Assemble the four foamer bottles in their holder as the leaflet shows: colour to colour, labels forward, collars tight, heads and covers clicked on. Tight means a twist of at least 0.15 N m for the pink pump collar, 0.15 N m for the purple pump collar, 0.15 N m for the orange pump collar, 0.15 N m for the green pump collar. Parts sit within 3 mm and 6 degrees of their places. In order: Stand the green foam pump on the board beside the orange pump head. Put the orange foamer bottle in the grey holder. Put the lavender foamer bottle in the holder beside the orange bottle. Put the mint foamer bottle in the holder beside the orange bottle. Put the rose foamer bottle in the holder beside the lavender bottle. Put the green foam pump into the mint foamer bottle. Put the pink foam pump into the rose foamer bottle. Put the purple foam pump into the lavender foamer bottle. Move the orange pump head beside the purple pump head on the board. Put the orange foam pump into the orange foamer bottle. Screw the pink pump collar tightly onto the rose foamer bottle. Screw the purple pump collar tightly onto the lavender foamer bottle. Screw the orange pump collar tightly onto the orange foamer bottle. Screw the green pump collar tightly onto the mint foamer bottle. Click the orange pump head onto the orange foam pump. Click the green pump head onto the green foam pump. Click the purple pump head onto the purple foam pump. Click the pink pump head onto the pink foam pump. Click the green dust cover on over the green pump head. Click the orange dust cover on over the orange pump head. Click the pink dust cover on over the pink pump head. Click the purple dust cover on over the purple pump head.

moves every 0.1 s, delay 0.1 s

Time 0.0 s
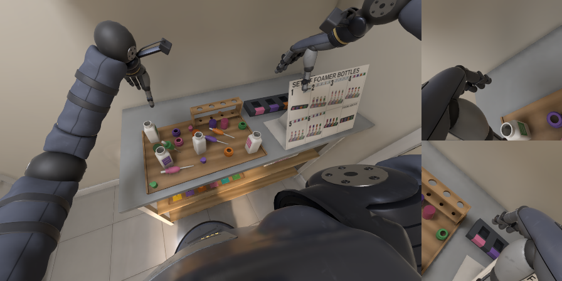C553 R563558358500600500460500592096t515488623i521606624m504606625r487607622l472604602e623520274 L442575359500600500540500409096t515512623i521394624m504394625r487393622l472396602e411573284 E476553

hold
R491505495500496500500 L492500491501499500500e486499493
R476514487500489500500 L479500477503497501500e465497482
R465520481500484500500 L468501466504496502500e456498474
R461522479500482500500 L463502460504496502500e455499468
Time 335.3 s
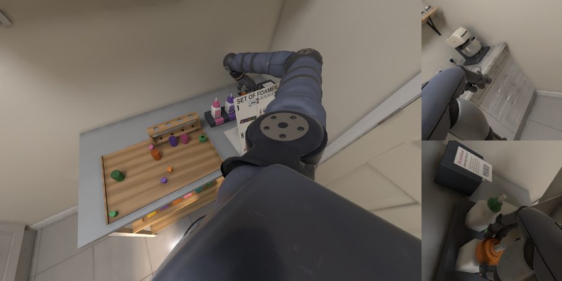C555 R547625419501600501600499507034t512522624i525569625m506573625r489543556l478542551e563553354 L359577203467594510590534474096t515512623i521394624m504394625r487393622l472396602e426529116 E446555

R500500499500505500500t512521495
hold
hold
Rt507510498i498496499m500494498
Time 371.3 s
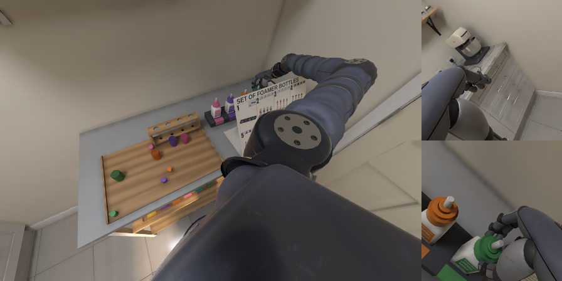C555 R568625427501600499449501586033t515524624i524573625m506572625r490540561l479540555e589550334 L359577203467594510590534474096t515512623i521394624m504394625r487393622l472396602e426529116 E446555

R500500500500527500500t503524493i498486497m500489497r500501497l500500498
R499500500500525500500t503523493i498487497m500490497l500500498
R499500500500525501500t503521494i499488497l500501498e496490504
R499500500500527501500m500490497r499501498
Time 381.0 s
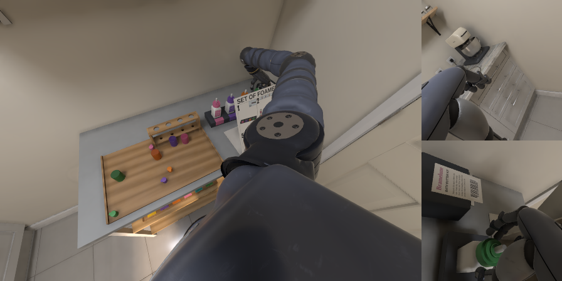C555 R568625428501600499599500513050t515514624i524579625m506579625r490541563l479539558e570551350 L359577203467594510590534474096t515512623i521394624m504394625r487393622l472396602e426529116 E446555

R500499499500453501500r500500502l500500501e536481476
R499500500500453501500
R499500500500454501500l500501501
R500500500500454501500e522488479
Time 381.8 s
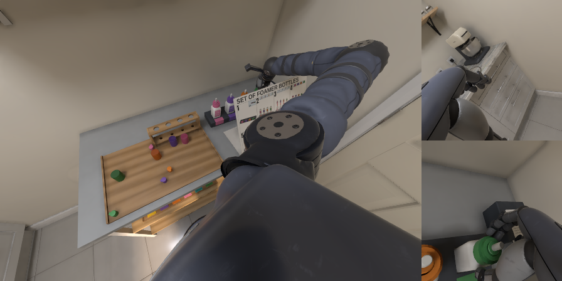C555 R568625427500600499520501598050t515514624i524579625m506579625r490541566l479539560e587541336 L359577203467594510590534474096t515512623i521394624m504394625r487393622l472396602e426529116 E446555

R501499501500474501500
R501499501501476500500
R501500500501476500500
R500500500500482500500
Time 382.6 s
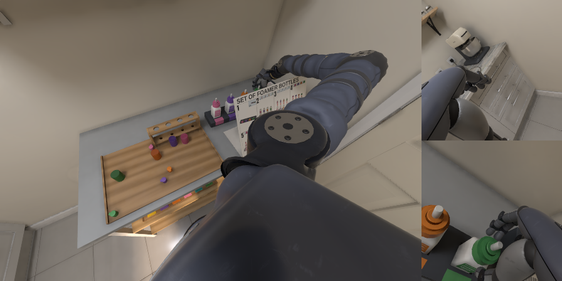C555 R568625427500600499465501594050t515514624i524579625m506579625r490541566l479539560e589545334 L359577203467594510590534474096t515512623i521394624m504394625r487393622l472396602e426529116 E446555

hold
Rt500506500i500494500m500495500
Rt500505500i500495500
Rt501510499i500495500r500500499l500500499
Rt500503500i500496500m500497500r500500501l501500500
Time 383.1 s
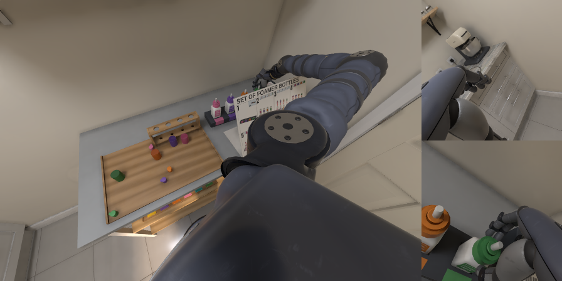C555 R568625427500600499465501594042t515518624i524575625m506575625r490541565l478539560e589546334 L359577203467594510590534474096t515512623i521394624m504394625r487393622l472396602e426529116 E446555

Rt500503500i500495500m500496500
Rt500497500i499500500m500496500
Rt500498500i500501500m500496500
Rt501510498i499495499m500497499r500500499l500500499
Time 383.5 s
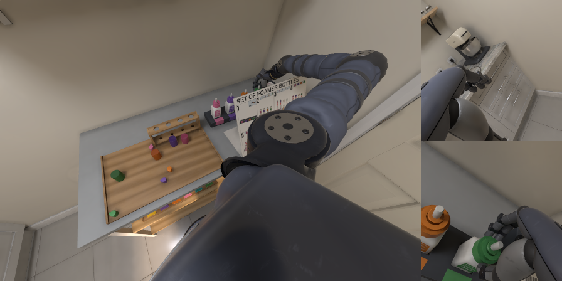C555 R568625427500600499465501594038t515519624i523573626m506571625r490541566l479539560e589545334 L359577203467594510590534474096t515512623i521394624m504394625r487393622l472396602e426529116 E446555

Rt502523495i499488498m500492497r500500497l500500497
Rt502524494i499487497m500491496
R500500500500503500500i499487497m500490497r500500497
R500500500500513500500r500500497l501500498
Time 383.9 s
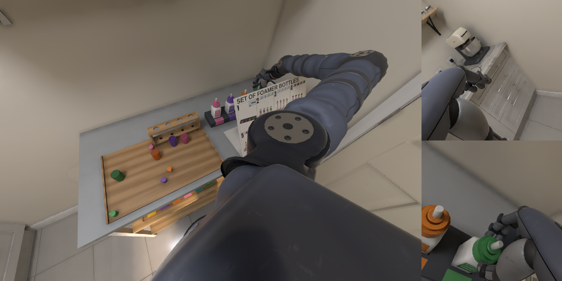C555 R568625427500600499466501594034t515522624i524572625m506570624r490541564l479539557e589545334 L359577203467594510590534474096t515512623i521394624m504394625r487393622l472396602e426529116 E446555

R500500499500521500500l501500498e498486501
R500500499500524500500t502521495r500500497l500500498
R499500500500524500500r500500497l500500498
R499500501500522500500
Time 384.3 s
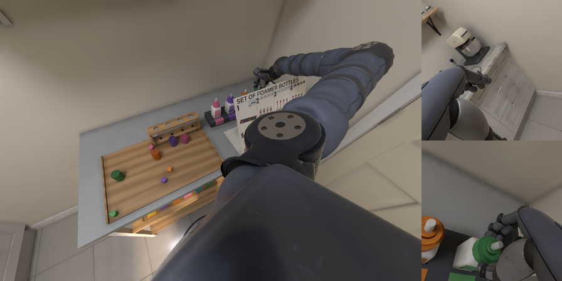C555 R568625427500600499495501600033t515522624i524572625m506570625r490540560l479540555e588540335 L359577203467594510590534474096t515512623i521394624m504394625r487393622l472396602e426529116 E446555

R500500501500520500500t503520495m499491497r500501497l500501498
R500500500500519500500t503519496i499489498m499492498l500501498
R500500500500519500500
R500500500500519500500t503518496i499490498m500493498r499501499l500501499
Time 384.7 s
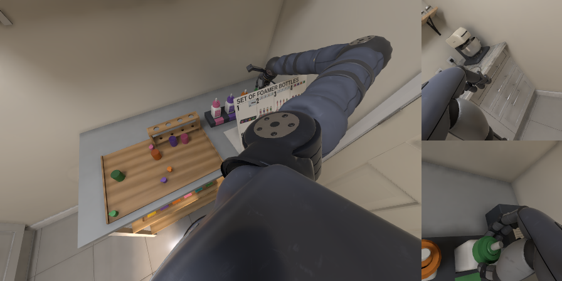C555 R568625427500600499525501597034t514522624i524571625m506569625r491541557l479540552e586540337 L359577203467594510590534474096t515512623i521394624m504394625r487393622l472396602e426529116 E446555

R500500500500519500500i498490498l500501499
R500500501500519500500r499501499
R500500501500519499500t503517496i498491498m500494498r500501499
R500500500500519499500t503518496i499490498m500493498
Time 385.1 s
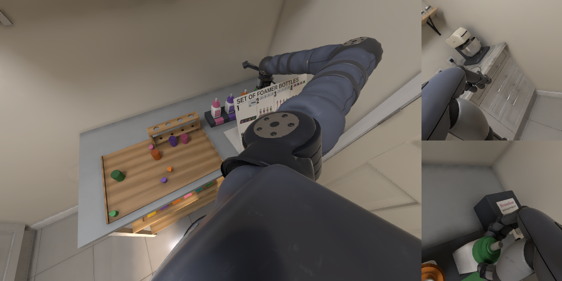C555 R568625427500600499552501585034t515522624i524571625m506569625r490542556l478541551e583542340 L359577203467594510590534474096t515512623i521394624m504394625r487393622l472396602e426529116 E446555

R500500500500518500500t504520495i499489497m500492497
R500500500500518500500t505522494i499488497m500491496
R500500501500519500500
R500500501500519499500
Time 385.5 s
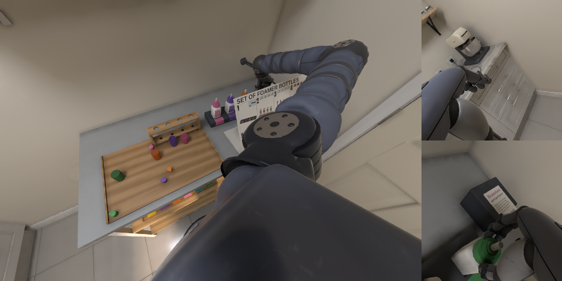C555 R568625427500600500574500568033t512522624i525571625m507570625r490543556l478541551e580544343 L359577203467594510590534474096t515512623i521394624m504394625r487393622l472396602e426529116 E446555

R500500500500516499500t509522495m499490497
R500500500500510500500t511522495
hold
Rt513521495i497490498m499490497
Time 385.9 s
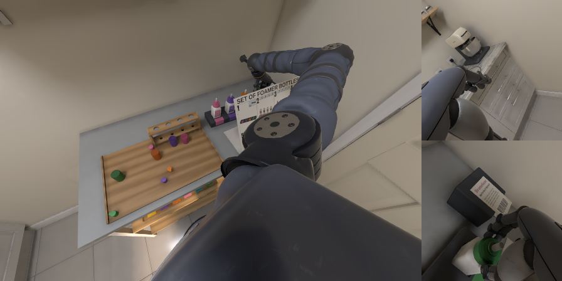C555 R568625427500600500585500553033t510522624i525570625m506570625r490543556l478541551e577546345 L359577203467594510590534474096t515512623i521394624m504394625r487393622l472396602e426529116 E446555

hold
Rt509514498i498494499m500494499
Rt502503500i500498500m500499500
Rt499499500i501501500m500501500
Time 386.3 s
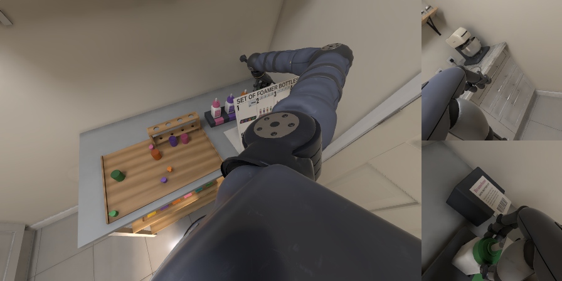C555 R568625427500600500585500553034t510522624i524570625m506570625r490543556l478541551e577546345 L359577203467594510590534474096t515512623i521394624m504394625r487393622l472396602e426529116 E446555

Rt500498500i501502500m500503500
Rt500497500i500504500m500504500
Rt501495500i500505500m500505500r500500501l500500501
Rt503491500i499509500m500509500r500500503l500500503
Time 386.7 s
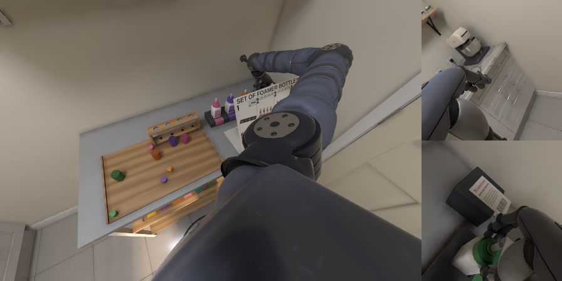C555 R568625427500600500585500552040t509519624i525573626m506574625r490543556l478541551e577546345 L359577203467594510590534474096t515512623i521394624m504394625r487393622l472396602e426529116 E446555

Rt504493500i499508500r500499504l500499503
Rt504496500r500498507l501498505
Rt503499500m500502500l500499503
Rr500500503l500500503
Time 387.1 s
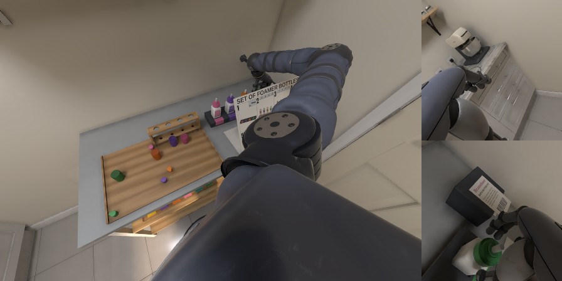C555 R568625427500600500585500552055t513511624i524582626m506582625r490541562l478540556e577546345 L359577203467594510590534474096t515512623i521394624m504394625r487393622l472396602e426529116 E446555

Rr500500502l500500502
Rr500500502
hold
Rl501500501
R500499500
R500498500
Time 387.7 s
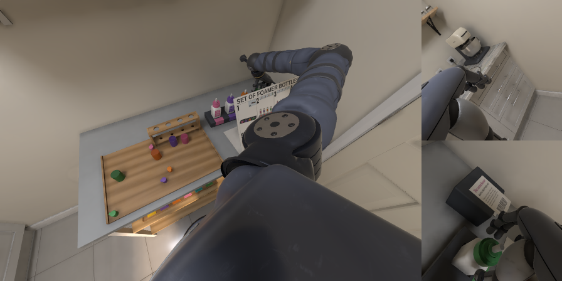C555 R568625427500600500585500552056t515511624i524582626m506582625r490541566l479540559e577546345 L359577203467594510590534474096t515512623i521394624m504394625r487393622l472396602e426529116 E446555

R500495500l500499501
R500494500
R500496500
hold
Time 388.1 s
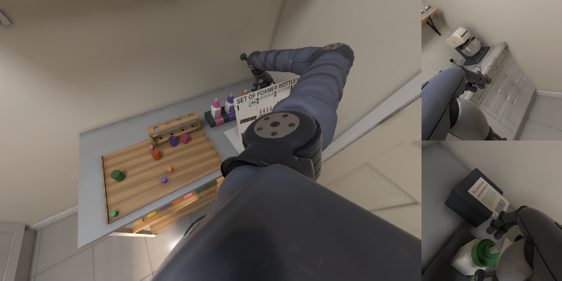C555 R568623427500600500585500552056t515511624i524582626m506582625r490540566l479539560e577546345 L359577203467594510590534474096t515512623i521394624m504394625r487393622l472396602e426529116 E446555

hold
hold
R500497500e501499499 L500497500e500497500
R500490500e501492499 L500490500e500490500
R500481500e501483500 L500482499e500483500
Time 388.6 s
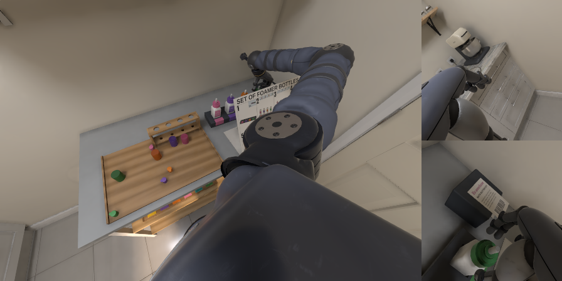C555 R568623428500600500585500552056t515511624i524582626m506582625r490540566l479539560e578546345 L359577203467594510590534474096t515512623i521394624m504394625r487393622l472396602e426529116 E446555

R501476499e501478499 L500476499e501478500
R500474499e501478499 L500474500e501478500
R500479499e501481500 L500479500e500481500
R500481500e500481500 L500481500e500481500
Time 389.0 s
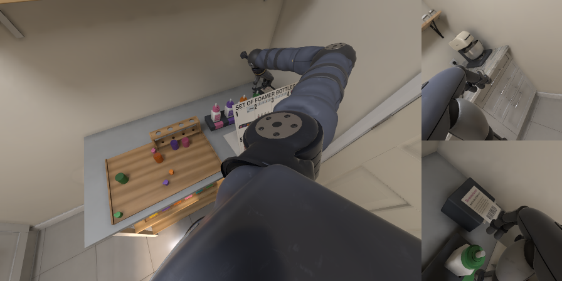C555 R568621427500600499585500552056t515511624i524582626m506582625r490540566l479539560e578546344 L359576203467594510590534474096t515512623i521394624m504394625r487393622l472396602e427529116 E446555

R500481501e499480500 L500481500e500481500
R501485500e499481501 L500484500e499481500
R500492500e498487502 L500492500e498486501
hold
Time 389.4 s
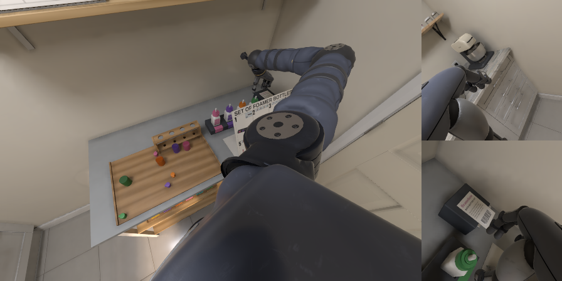C555 R568623427500600500585500552056t515511624i524582626m506582625r490540566l479539560e578546345 L359577203467594510590534474096t515512623i521394624m504394625r487393622l472396602e426529116 E446555

hold
hold
hold
R499479499t500503500i500498500m500498500
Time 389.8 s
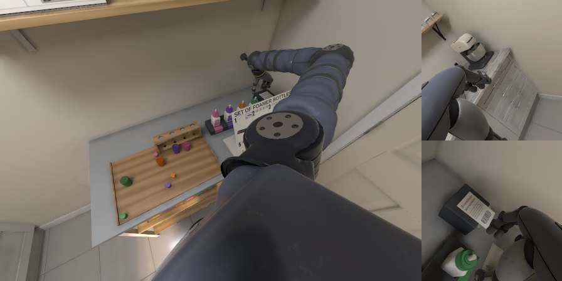C555 R568623427500600500585500552056t515511624i524582626m506582625r490540566l479539560e578546345 L359578203467594510590534474096t515512623i521394624m504394625r487393622l472396602e426529116 E446555

R497460498500498500500t501505500
R490458492500493500500t500502500
R480466486499487500500t500507500i499496500m500497500l500500499
R472477483499483501500t500499500i500499500m500499500l501500500
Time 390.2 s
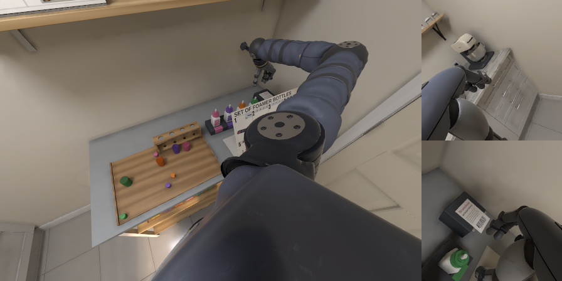C555 R563607424500600499579500561050t515515624i524580626m506580625r490540566l479539560e583543340 L359577203467594510590534474096t515512623i521394624m504394625r487393622l472396602e426529116 E446555

R468487481499482501500
R466495479499481501500m500501500
R465499478499481501500
R465500478498482501500
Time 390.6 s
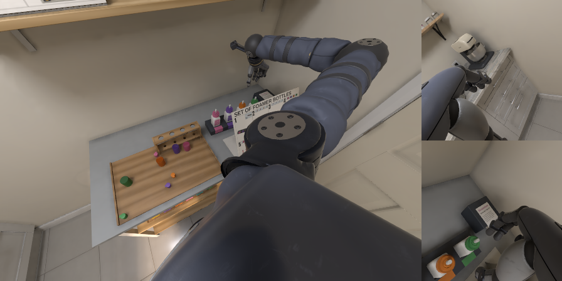C555 R548604415499600498559502581051t515514624i524579626m506580625r490540566l479539560e587540336 L359577203467594510590534474096t515512623i521394624m504394625r487393622l472396602e426529116 E446555

R466499478498482501500
R465500478499481501500
R465500479499482501500e501502499
R465500479498482501500e501504500
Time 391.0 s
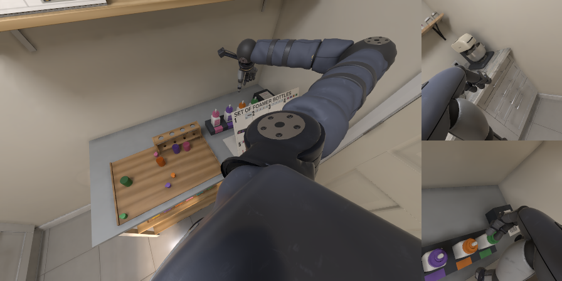C555 R533603406500600496534504594051t515514624i524579626m506580625r490540566l479539560e588540335 L359577203467594510590534474096t515512623i521394624m504394625r487393622l472396602e426529116 E446555

R465500478498482501500
R465500478499482501500
R465501478499481500500
R466500476498481500500
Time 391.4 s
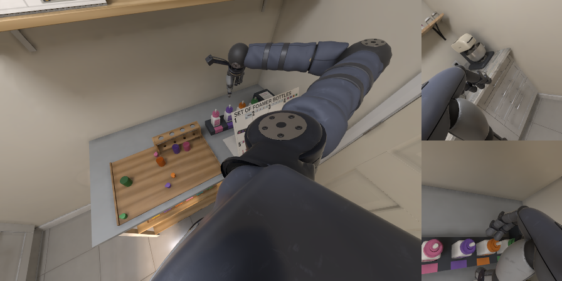C555 R517604396501600494506505600051t515514624i524579626m506580625r490540566l479539560e587541336 L359578203467594510590534474096t515512623i521394624m504394625r487393622l472396602e426529116 E446555

R467500475498482501500
R469500474499482501500
R470500472499482500500
R471499471499482500500
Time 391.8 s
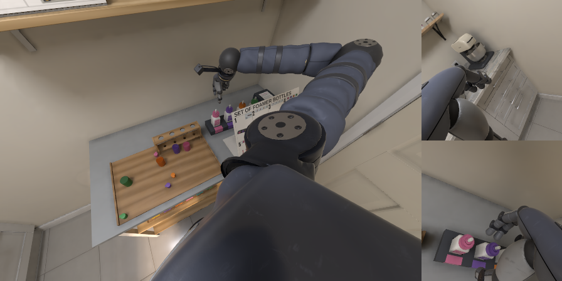C555 R503604384502600493479507597051t515514624i524579626m506580625r490540566l479539560e584542339 L359578203467594510590534474096t515512623i521394624m504394625r487393622l472396602e426529116 E446555

R472500470498481500500
R474500468498481500500
R475500467499482500500
R475500467499482500500
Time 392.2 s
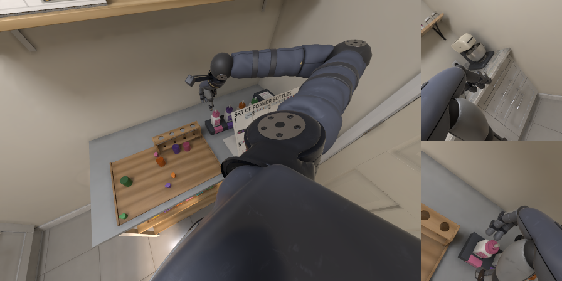C555 R492604370505600492452509587051t515514624i524579626m506580625r490540566l479539560e581543342 L359578203467594510590534474096t515512623i521394624m504394625r487393622l472396602e426529116 E446555

R475500467499482500500
R475500467499482499500
R475500467498482499500
R475500467498481499500
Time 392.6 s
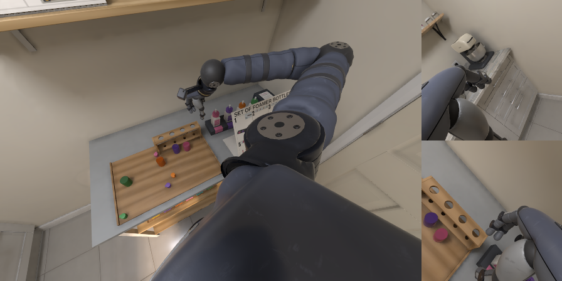C555 R481604356508599492430511571051t515514624i524579626m506580625r490540566l479539560e575547347 L359578203467594510590534474096t515512623i521394624m504394625r487393622l472396602e426529116 E446555

R475500467499481500500
R474500467499482500500
R475500467499482499500
R475500467499482499500e468511515
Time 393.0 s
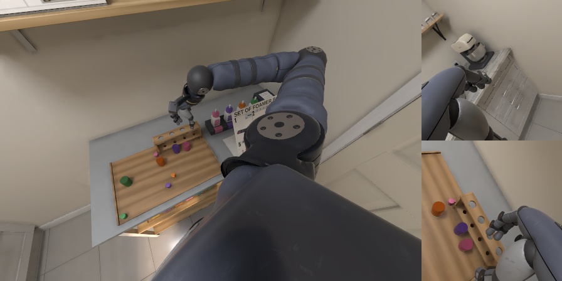C555 R469604341512599494413513548051t515514624i524579626m506580625r490540566l479539560e563552354 L359577203467594510590534474096t515512623i521394624m504394625r487393622l472396602e426529116 E446555

R474500467499482499500e467509515
R475500467500482499500
R476503467500482499500
R476509469499481500500
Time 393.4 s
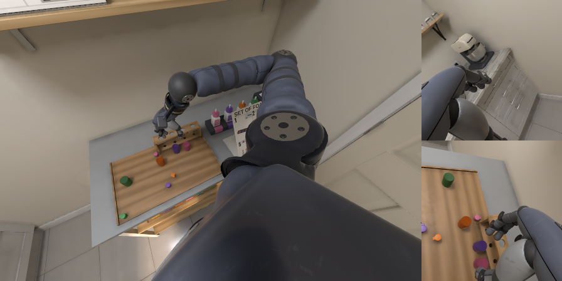C555 R460604328514599497404515525051t515514624i524579626m506580625r490540566l479539560e552555358 L359577203467594510590534474096t515512623i521394624m504394625r487393622l472396602e426529116 E446555

R478517471499481499500
R483526477500482499500
R488533484500482500500
R494538491499482500500
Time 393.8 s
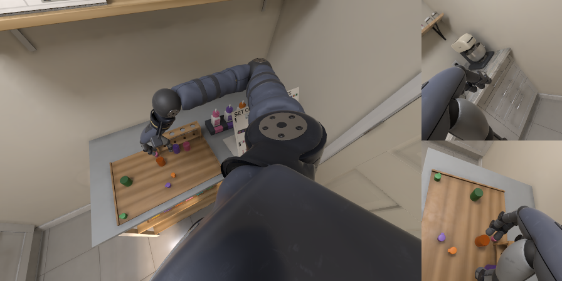C555 R451615316516599502402516494051t515514624i524579626m506580625r490540566l479539560e535564360 L359577203467594510590534474096t515512623i521394624m504394625r487393622l472396602e427529116 E446555

R498541496499482499500
R500543499500485500500e498511497
R501546500500488500500
R501550500
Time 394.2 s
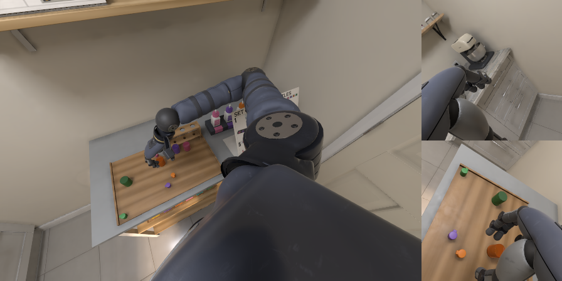C555 R450634315517598505406518471051t515514624i524579626m506580625r490540566l479539560e533570359 L359577203467594510590534474096t515512623i521394624m504394625r487393622l472396602e426529116 E446555

R500552500
R500551500
R501546500500500501500
R501528500
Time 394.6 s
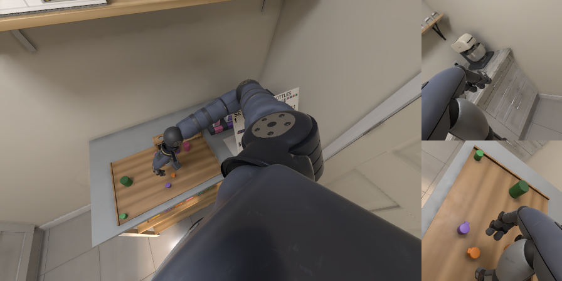C555 R450657315517598505406518469051t515514624i524579626m506580625r490540566l479539560e532580356 L359578203467594510590534474096t515512623i521394624m504394625r487393622l472396602e426529116 E446555

R500509500
hold
hold
hold
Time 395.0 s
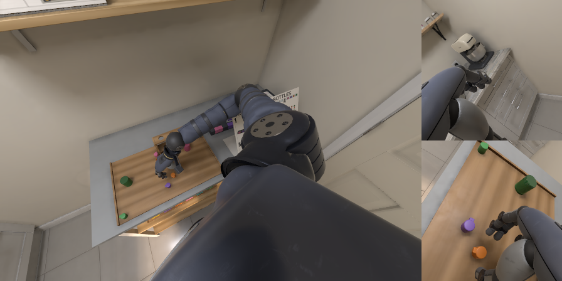C555 R450659315517598505406517469051t515514624i524579626m506580625r490540566l479539560e532581355 L359578203467594510590534474096t515512623i521394624m504394625r487393622l472396602e426529116 E446555

hold
R500508501t500509500i500491500m500492500
R500517502t500512500i500488500m500488500
R499520502501499500500t500512500i500487500m500488500
R499517502t500510500i500487500m500488500
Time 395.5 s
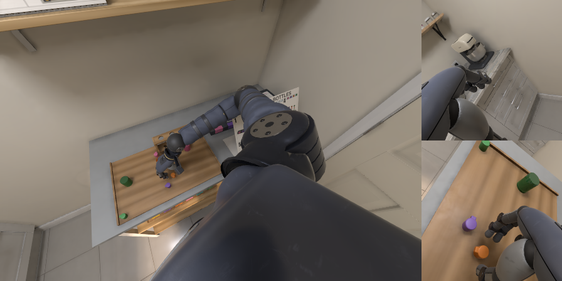C555 R450664316517598505406517469033t515522624i524570626m506571625r490540566l479539560e531584354 L359578203467594510590534474096t515512623i521394624m504394625r487393622l472396602e426529116 E446555

R500513501500500500500t500509500i500494500m500489500
R500508500t500509500i500493499m500495500
R500504500t500499500i499498500
R501502500t501504498i499496499m500498499l500500499
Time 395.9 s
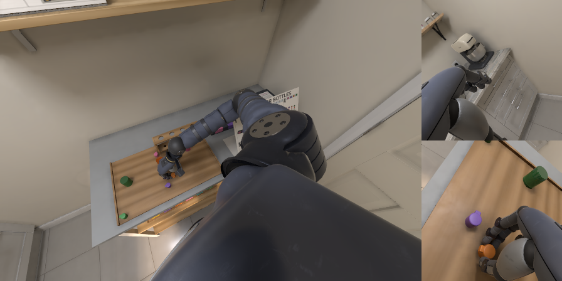C555 R449668316517598506407517469016t515529625i524561626m506561626r490540566l479539560e530585353 L359578203467594510590534474096t515512623i521394624m504394625r487393622l472396602e426529116 E446555

Rt501511496i499494498m500495498r500500497l500500498
Rt502513496l500500497
Rt501510497r500500497
Ri499496499r500500497l501501497
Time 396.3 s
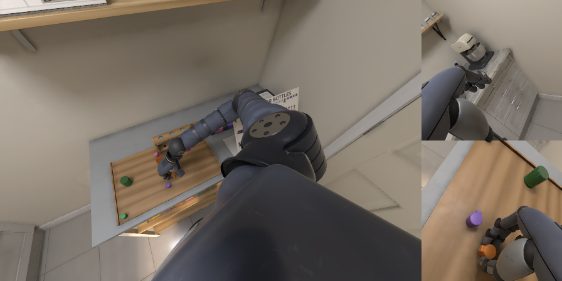C555 R450669316517598506407517469015t515530624i524559625m507560625r490540563l479539557e530585353 L359578203467594510590534474096t515512623i521394624m504394625r487393622l472396602e426529116 E446555

Rt501509498r500500497
Rr500500497l501501498
Ri499495498r500500497l500500498
hold
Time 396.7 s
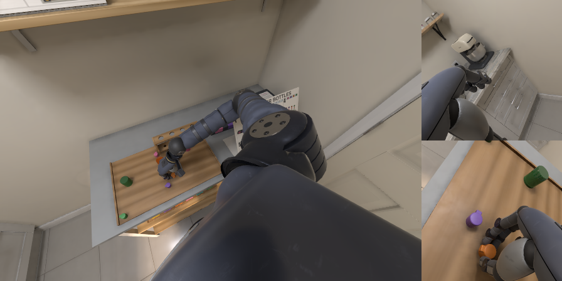C555 R450669316517598506407517469015t515530624i524560626m507560625r490540560l479540554e530585353 L359578203467594510590534474096t515512623i521394624m504394625r487393622l472396602e426529116 E446555

R500498500r500501497l500500498
R501486501e501491505
R503473504e505483508
R511467513r499501499l500501499
